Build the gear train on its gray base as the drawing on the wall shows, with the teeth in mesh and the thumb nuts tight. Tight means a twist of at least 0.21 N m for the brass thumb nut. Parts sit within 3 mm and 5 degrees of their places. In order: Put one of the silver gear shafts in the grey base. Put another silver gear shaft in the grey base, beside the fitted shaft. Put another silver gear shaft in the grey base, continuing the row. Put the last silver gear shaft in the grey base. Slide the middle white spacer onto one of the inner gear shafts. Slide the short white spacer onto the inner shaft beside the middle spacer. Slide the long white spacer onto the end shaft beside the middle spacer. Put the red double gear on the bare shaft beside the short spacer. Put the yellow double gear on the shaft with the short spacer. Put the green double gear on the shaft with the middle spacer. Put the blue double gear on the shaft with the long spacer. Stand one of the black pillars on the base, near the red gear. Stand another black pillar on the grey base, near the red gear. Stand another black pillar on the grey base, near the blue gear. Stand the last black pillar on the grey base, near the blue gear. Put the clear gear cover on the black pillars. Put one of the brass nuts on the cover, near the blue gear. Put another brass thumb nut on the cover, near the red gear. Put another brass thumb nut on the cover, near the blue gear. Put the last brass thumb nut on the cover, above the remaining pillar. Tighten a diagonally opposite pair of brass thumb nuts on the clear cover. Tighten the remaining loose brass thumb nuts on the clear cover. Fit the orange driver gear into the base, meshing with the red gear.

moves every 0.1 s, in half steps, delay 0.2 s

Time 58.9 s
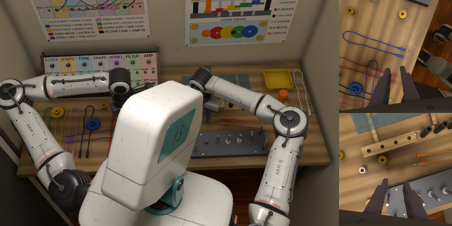C555 R515773431506599515594500465037e564696372 L454758408500600500546500411022e380691396

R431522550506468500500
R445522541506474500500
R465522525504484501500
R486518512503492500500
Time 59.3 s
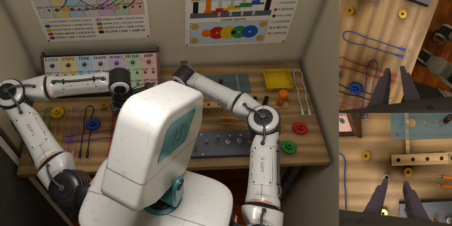C555 R499777442502598519600500490037e548702376 L454758408500600500546500411022e380691396

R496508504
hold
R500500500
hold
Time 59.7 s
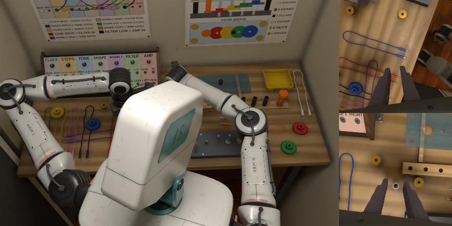C555 R496780445502598520600499496037e546704377 L454758408500600500546500411022e380691396

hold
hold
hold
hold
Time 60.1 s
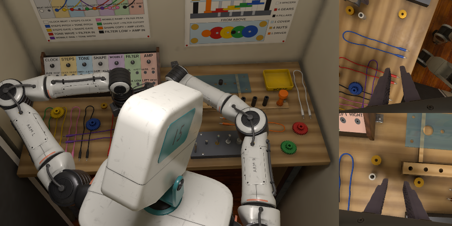C555 R496780445501598520600499495037e546704377 L454758408500600500546500411022e380691396

R492490503504496501500
R482482505510490501500
R466484510514482500500
R452490513518476501500
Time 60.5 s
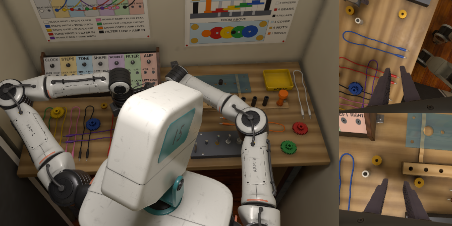C555 R495779445500597523600500498037e547702376 L454758408500600500546500411022e380691396

R447498513518476501500
R452506513517478502500e489496500
R466512507513484504500e496500502
R482512502509490503500
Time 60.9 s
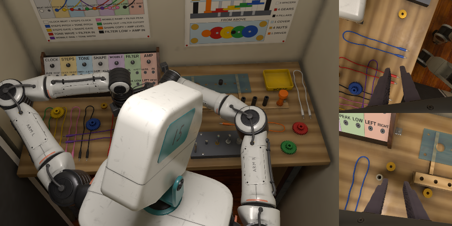C555 R485777448495594535599499515037e544702376 L454758408500600500546500411022e380691396

R493508502
hold
R500502500
hold
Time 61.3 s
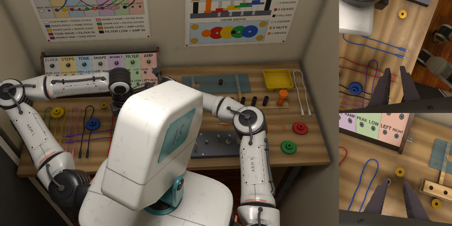C555 R481779448492592539598500521037e545702377 L454758408500600500546500411022e380691396

hold
hold
R500486500500496500500
R497470500500490500500
R493456502500486500500
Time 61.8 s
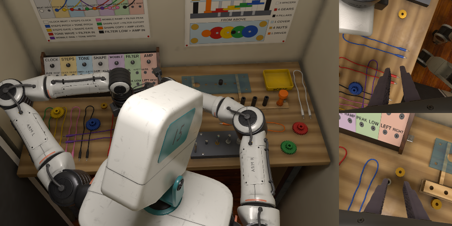C555 R481778448491592539597500522037e545702376 L454758408500600500546500411022e380691396

R489454503500482500500
R483476503500482500500
R480504503500484500500
R480528503500484500500
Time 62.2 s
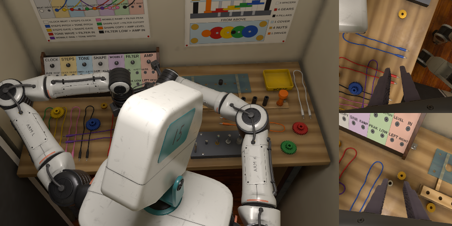C555 R479770449486592538594500534037e546699376 L454758408500600500546500411022e380691396

R487544502500484500500
R494540500501488501500
R499526499501492501500
R500512500
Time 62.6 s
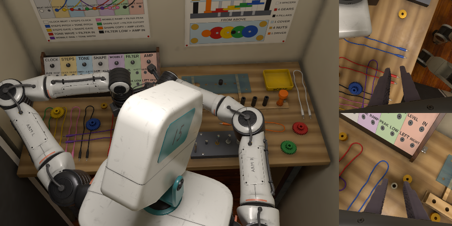C555 R476778449482591536589500545037e545705377 L454758408500600500546500411022e380691396

hold
hold
hold
R500518500
R499538499
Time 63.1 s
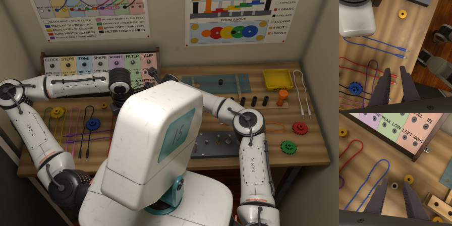C555 R476779449481591536589500546037e545706377 L454758408500600500546500411022e380691396

R499540499
R500530500
R500516500
R500504500
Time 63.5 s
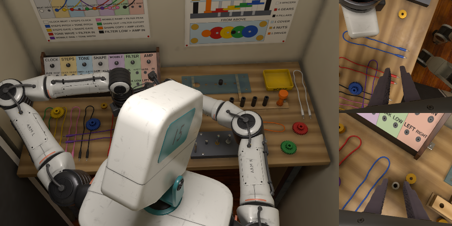C555 R476786449481591536589500546037e544710377 L454758408500600500546500411022e380691396

hold
R500500500500500500464
hold
hold
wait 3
